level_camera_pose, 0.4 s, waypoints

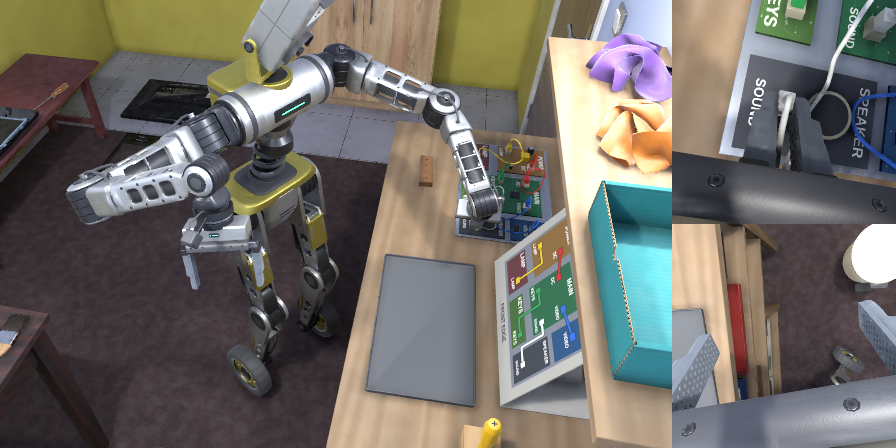R -202 826 687, 8 95 -30, -100 9 2, 110. L 379 1117 1155, 12 79 60, 98 0 -20, 11. Base. Camera 1167, 0 70 71, 100 0 0
R450707422508595470400509502110 L595779539512579560598500480011 B500500500

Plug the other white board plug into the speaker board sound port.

L595783539512579560598500480000
